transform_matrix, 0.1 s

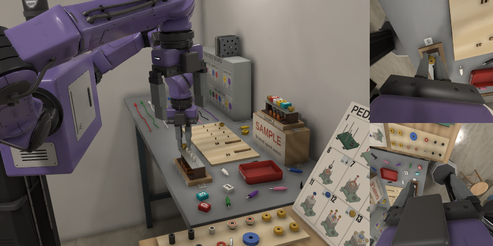R 410 -246 313, 1 0 -100, -76 -65 0, 94. L 396 120 73, 0 0 -100, 99 -16 0, 18. Base. Camera 441 -968 545, -3 94 -35, 100 1 -6
right matrix: 0.647 -0.762 0.006 0.410 -0.762 -0.647 -0.002 -0.246 0.006 -0.003 -1.000 0.313; gripper: 0.094
left matrix: 0.159 0.987 0.002 0.396 0.987 -0.159 -0.001 0.120 -0.001 0.002 -1.000 0.073; gripper: 0.018
base: 0.000 0.000 0.000

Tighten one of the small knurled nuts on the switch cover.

left matrix: 0.690 0.724 0.001 0.395 0.724 -0.690 -0.002 0.120 -0.001 0.002 -1.000 0.073; gripper: 0.009
